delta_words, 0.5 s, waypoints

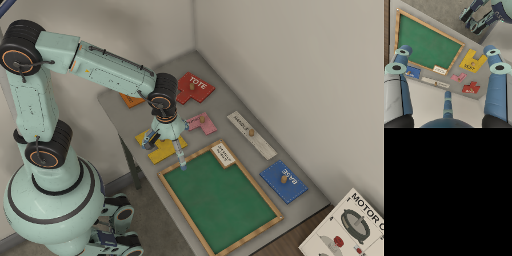R -113 1124 737, 0 100 0, -46 0 89, 142, tips 0 -82 147, 71 41 147, -71 41 147. Base. Camera 1425, -4 81 58, 100 4 0

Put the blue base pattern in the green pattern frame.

R right 3 down 1 near 1 tipaway 0 B545447500
